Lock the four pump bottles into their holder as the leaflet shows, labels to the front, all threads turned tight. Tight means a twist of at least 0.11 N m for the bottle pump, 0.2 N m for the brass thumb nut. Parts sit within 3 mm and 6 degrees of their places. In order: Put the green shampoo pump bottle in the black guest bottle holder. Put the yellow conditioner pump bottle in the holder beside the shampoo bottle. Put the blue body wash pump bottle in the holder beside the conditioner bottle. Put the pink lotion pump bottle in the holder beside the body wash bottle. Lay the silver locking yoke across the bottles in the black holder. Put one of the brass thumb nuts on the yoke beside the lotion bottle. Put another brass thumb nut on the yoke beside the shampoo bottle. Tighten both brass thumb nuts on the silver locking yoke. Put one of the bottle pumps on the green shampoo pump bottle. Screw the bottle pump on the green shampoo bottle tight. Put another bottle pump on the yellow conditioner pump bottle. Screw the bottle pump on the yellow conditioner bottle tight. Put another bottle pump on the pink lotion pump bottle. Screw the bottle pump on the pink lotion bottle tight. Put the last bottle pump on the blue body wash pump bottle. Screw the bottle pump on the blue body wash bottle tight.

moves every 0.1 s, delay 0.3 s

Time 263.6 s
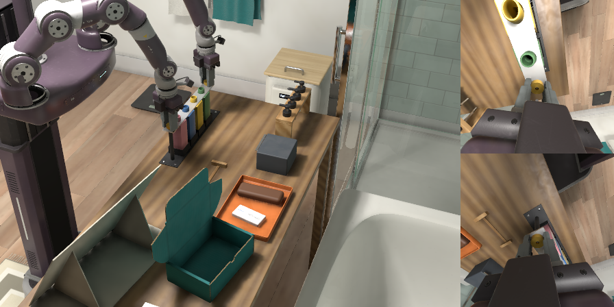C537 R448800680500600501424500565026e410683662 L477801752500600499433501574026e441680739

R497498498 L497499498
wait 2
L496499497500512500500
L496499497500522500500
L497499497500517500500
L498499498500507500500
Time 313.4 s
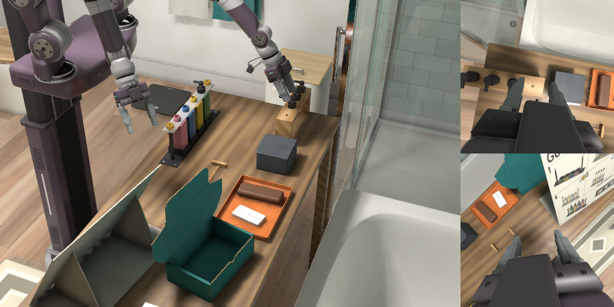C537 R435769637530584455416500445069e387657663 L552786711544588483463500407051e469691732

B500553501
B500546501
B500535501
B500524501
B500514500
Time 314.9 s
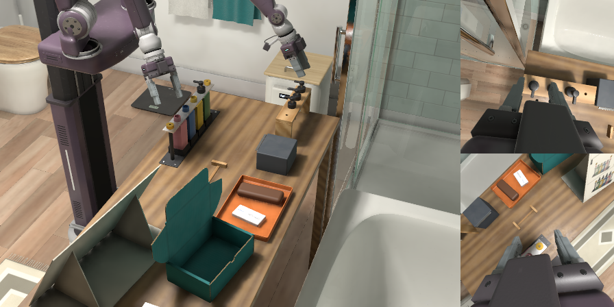C537 R450770674530584455417500445069e406657704 L566787749544588483463500407051e486695774

L498499500500501500500
L500501501500506500500
L500503501500511500500
L500505501500517500500
L499505501500520500500
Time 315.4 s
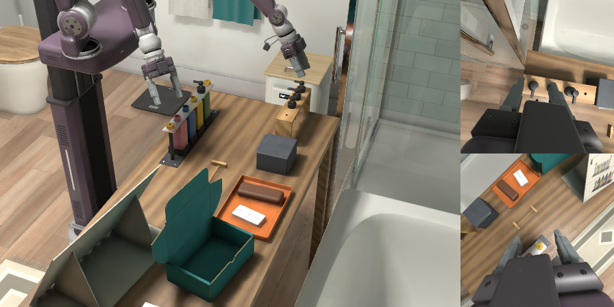C537 R450770674530584455417500445069e406657704 L566787748543588482462500408051e486695774

L499505501500518500500
L499502501500513499500
L499500500499507499500
hold
hold
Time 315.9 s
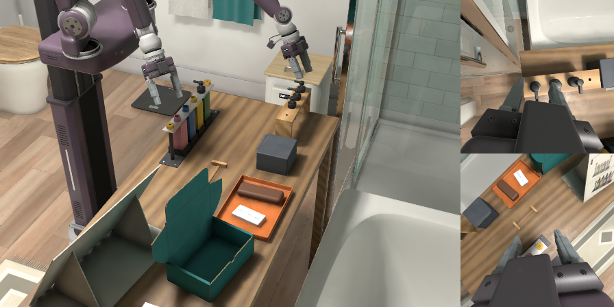C537 R450770674530584455417500445069e406657704 L566789749536588471437500423051e488700778

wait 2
L499499501
L500498501
hold
L499498501
hold
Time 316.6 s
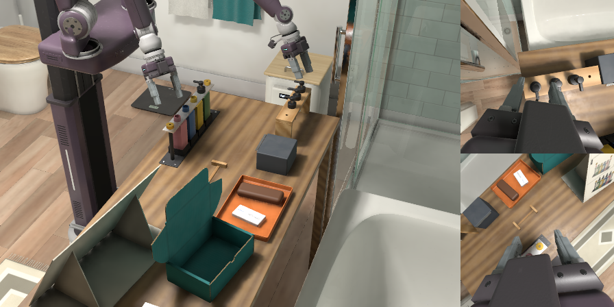C537 R450770674530584455417500445069e406657704 L566790749535588468434500425051e488701779

hold
L494508503501501500500
L491519505501502501497
L492528503
L497530500500501500500
L500526497
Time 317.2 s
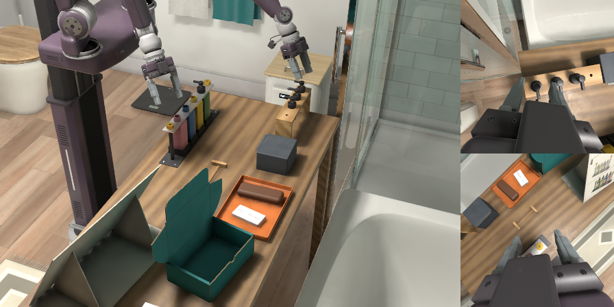C537 R450770674530584455417500445069e406657704 L565792750535588469433500426051e488702779

L503518495
L502509496
hold
hold
L499498501499500500468
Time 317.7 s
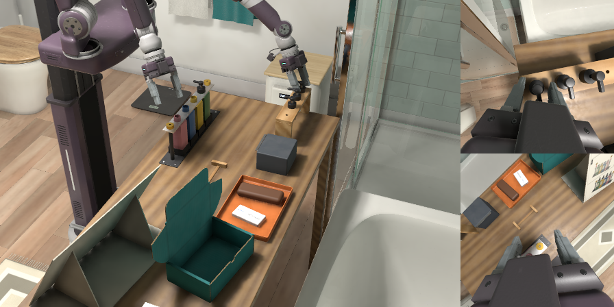C537 R450770674530584455417500445069e406657704 L565805749534589468432500427048e490713779

hold
L499499500
hold
hold
hold
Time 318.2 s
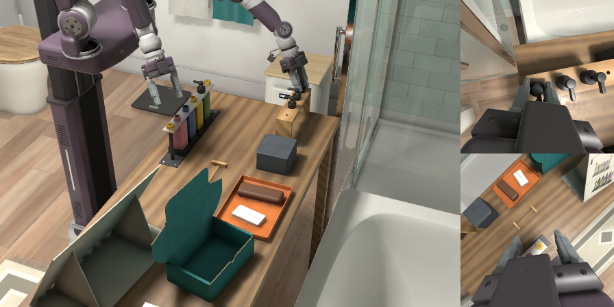C537 R450770674530584455417500445069e406657704 L566805749534588468432499427030e490715779

L498488500
L498474500
L499458500
L499449500
L498444500
L496443500501500500500
L486449498504499501500
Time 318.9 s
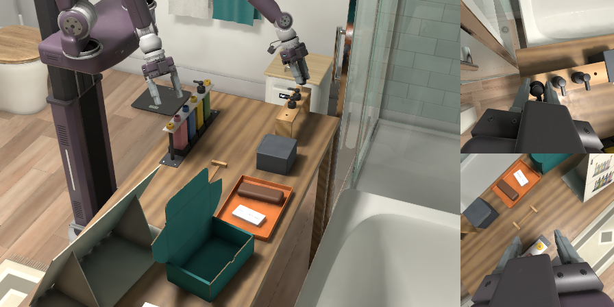C537 R450770674530584455417500445069e406657704 L566793749534588468432500427030e489706779

L473457495507497503500
L459472492511496506500
L449485490514495509500
L443494489514496512500
L442497489512498514500
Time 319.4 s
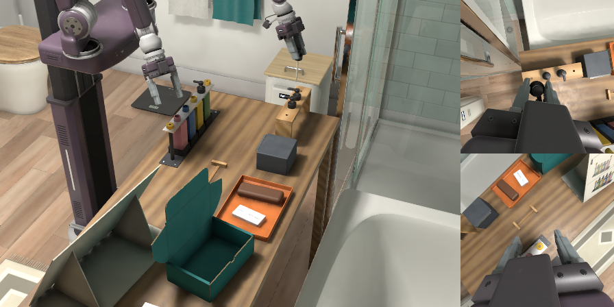C537 R450770674530584455416500445069e407657704 L559769748534591474434503425030e482683778

L442499488508499514500
L442500487505500512500
L441500487503500508500
L442500486501500505500
L443499485497500500500
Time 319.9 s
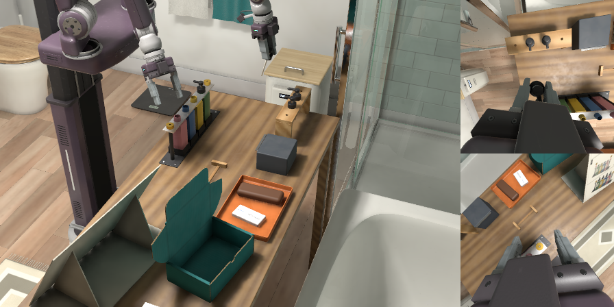C537 R450770674530584455417500445069e407657704 L530766742515599494437505423030e471670769

L445499485494501496500
L446499484491501492500
L446499483489501490500
L446499483487501490500
L445498482485502492500
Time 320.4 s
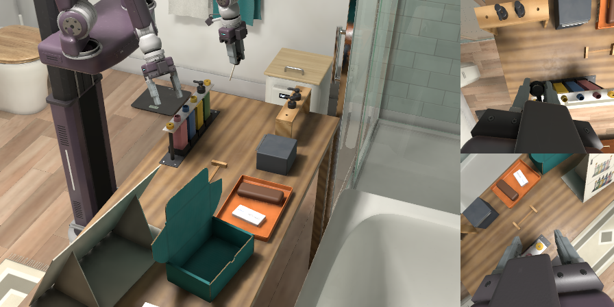C537 R450770674530584455417500445069e407657704 L502767734515598491436502423030e457659766

L446498483488501493500
L449499484492499494500
L460500488498498495500
L472499491500498496500
L485499496501499497500e492496488
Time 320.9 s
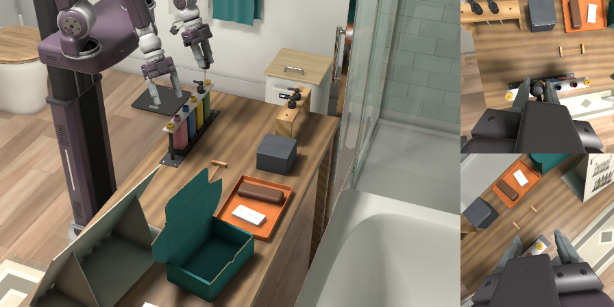C537 R450770674530584455416500445069e407657703 L475767726531591471436497423030e440652766

Le497498494
hold
hold
L499499501
hold
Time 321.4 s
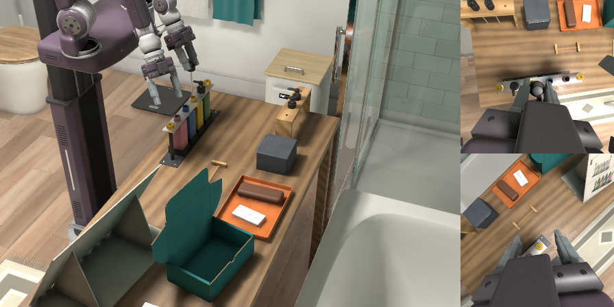C537 R450770674530584455416500445069e407657703 L466766722536589471437501422030e433650759

L500503502
L501510505500499500500
L502515505
L501517503
L500519501
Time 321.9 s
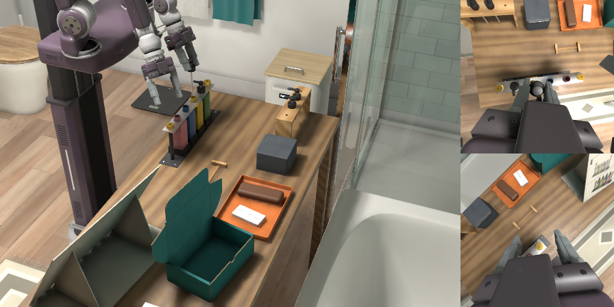C537 R450770674530584455417500445069e407657703 L466768723536589471437500422030e433650759

L499524501
L499529500
L499534500e512530478
L499533501e512530480
L499526501e509525485
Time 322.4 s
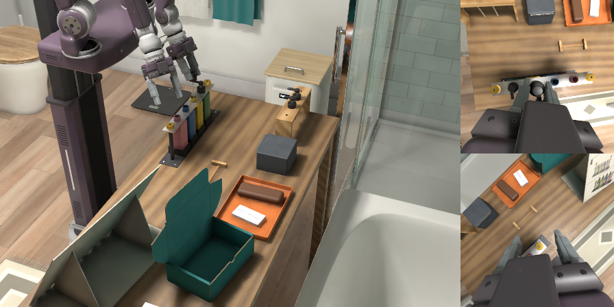C537 R450770674530584455417500445069e407657703 L467779724537589472438501422030e437658754

L499516501e506515491
L499506501
hold
hold
hold
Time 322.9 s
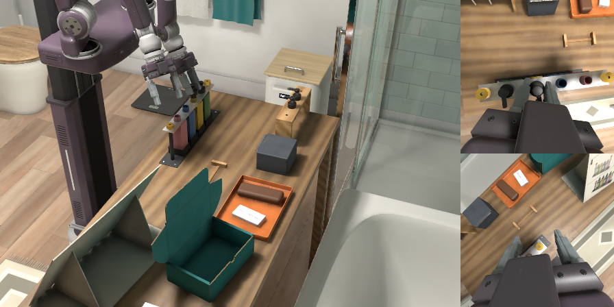C537 R450770674530584455417500445069e407657703 L467792724537589472438500422030e442671745

hold
hold
L500500501
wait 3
L499504501
L499510501500499501500
L500512501
L500509501
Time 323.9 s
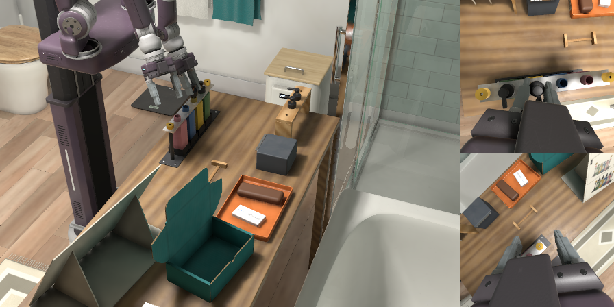C537 R450770674530584455417500445069e407657703 L467792724537589471438500422030e443672745

L499505501
hold
hold
hold
L500501501500500500516
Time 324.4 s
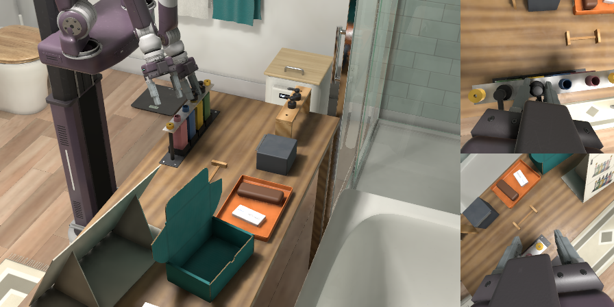C537 R450770674530584455417500445069e407657703 L467797724536589472438500421030e444676743

hold
hold
hold
L499499501500500501504
L499499501501498504500
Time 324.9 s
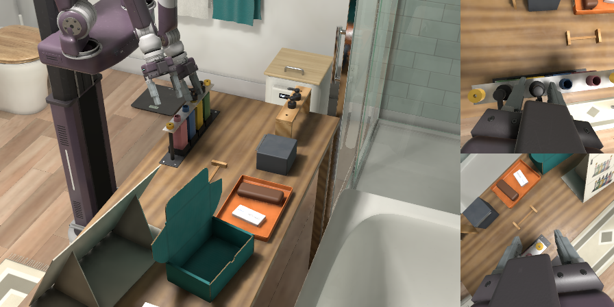C537 R450770674530584455417500445069e407657703 L467797724537589472438500421046e444677743

L499499501503496509500
L499499500503495513500
L499500500503495516500
L499501502505493516500
L499501502508491515500
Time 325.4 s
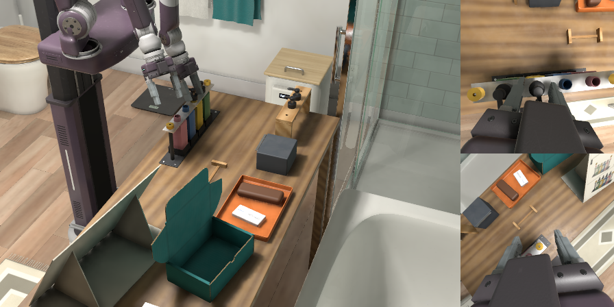C537 R450770674530584455417500445069e407657703 L467797724532591474441498420050e445675743

L499502502510489513500
L499502502511488511500
L498503501510489509500
L498503501508492506500
L499502501505496503500
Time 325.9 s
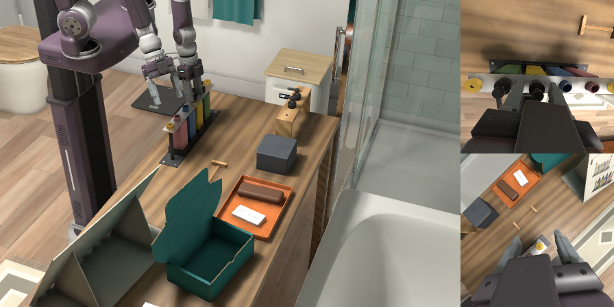C537 R450770674530584455417500445069e407657703 L466798724509599488455493411050e450674746

hold
hold
hold
L497498502499500500494
L496497502499500500467
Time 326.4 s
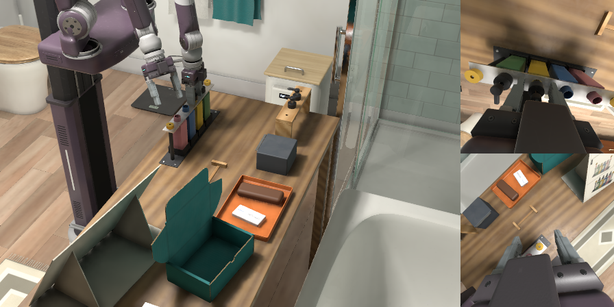C537 R450770674530584455417500445069e407657703 L466799724500600501466501406050e452676743

hold
hold
hold
hold
L499499501
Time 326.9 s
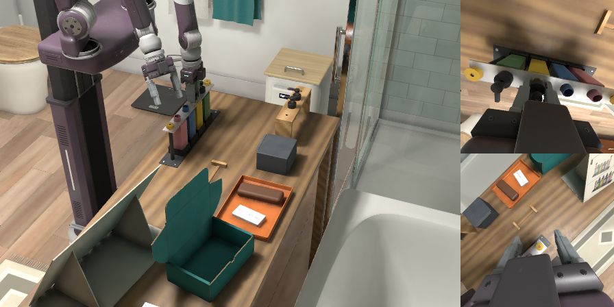C537 R450770674530584455417500445069e407657703 L465799725500600500466500406031e451676743

L499500501500501500500
L499500501500507500500
L499500501500516500500
L499500501500533500500
L499500501501548499500
L499500501501555499500
L499500501501557499500
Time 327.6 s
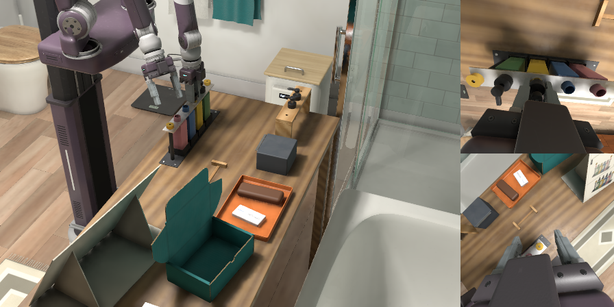C537 R450770674530584455417500445069e407657703 L465799725500600499451500413031e451676743

L499500502501558499500
L500500502501558499500
L500500501501558499500
L500500501501558498500
L500500501500558498500
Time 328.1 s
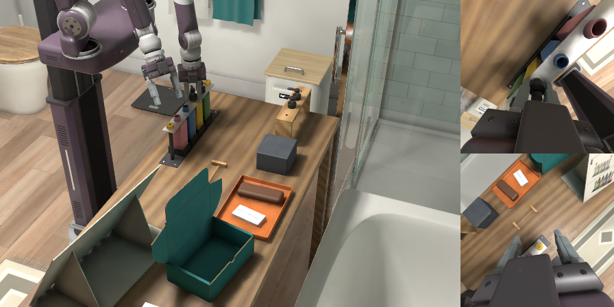C537 R450770674530584455417500445069e407657703 L465799725500600499400500494031e451676743

L500500501500558498500
L500500501500558499500
L500500501500557499500
L500500501500557499500
L500500500500557498500
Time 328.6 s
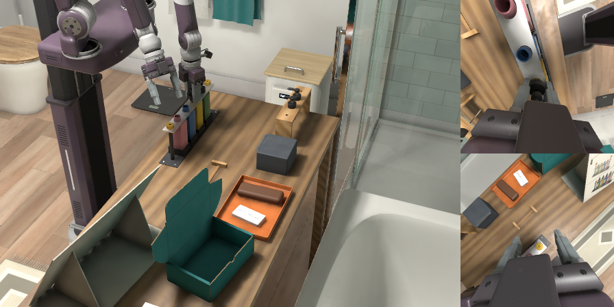C537 R450770674530584455417500445069e407657703 L465799725500600500445500583031e452676743

L500500500500558499500
L500500501499554499500
L499500501499534499500
L499500501500514500519
L499499500500503500500
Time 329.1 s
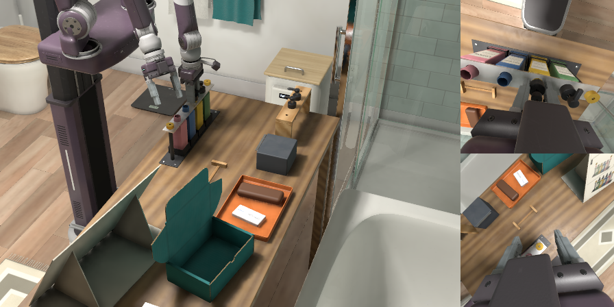C537 R450770674530584455417500445069e407657703 L465799725500600500543500590031e451676743

L500499500
hold
L499499501500498500520
L499499501500490500500
L499498501499479500500
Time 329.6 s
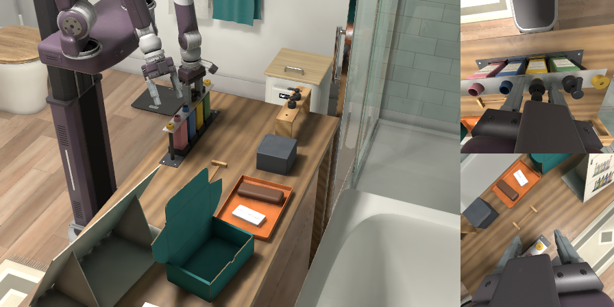C537 R450770674530584455417500445069e407657703 L465800725500600500562500579050e452676743

L499498501499463500500
L499499501499450501500
L499499501500443501500
L500499501500442501500
L500499501499442500500
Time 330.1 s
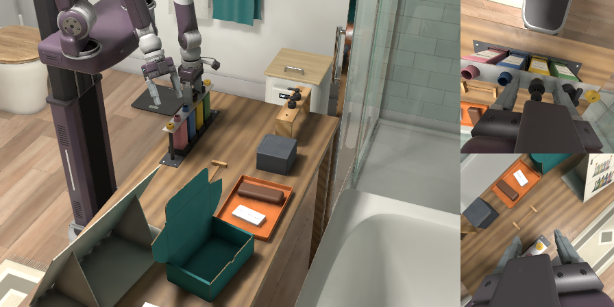C537 R450770674530584455417500445069e407657703 L465799725501600499527500596070e451676743

L499500501499442500500
L499499501499442501500
L499499501499442501500
L499499501500442501500
L499500501500442501500
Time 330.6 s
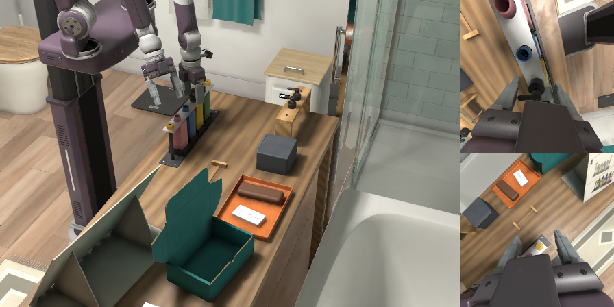C537 R450770674530584455417500445069e407657703 L465799725501600499430501571070e451676743

L499499500499443501500
L499499501499442501500
L499499501499442501500
L499499501499442501490
L499499501499442501500
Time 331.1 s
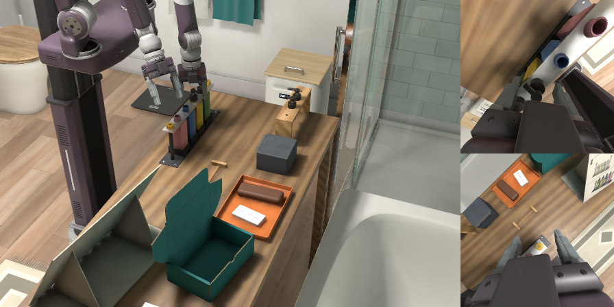C537 R450770674530584455417500445069e407657703 L465799725500600499403500475070e451676743

L499499501500446500500
L499500501500465500500
hold
hold
L499499501500500500500
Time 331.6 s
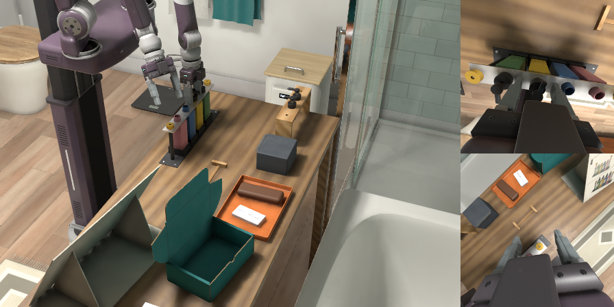C537 R450770674530584455417500445069e407657703 L465799725501600500468500405060e451676743

hold
hold
L500499500500500500484
L501499500500500500460
L501499500500500500469
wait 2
